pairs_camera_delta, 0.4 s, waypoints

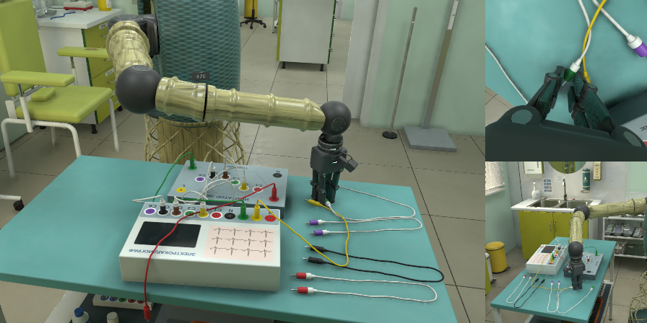R 224 93 1184, -2 87 48, -90 20 -39, 19. Camera 664, 2 -88 -48

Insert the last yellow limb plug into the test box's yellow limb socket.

position x=+3 y=+4 z=-5 rotation rx=-0.2 ry=+0.1 rz=+0.0 grip=-19
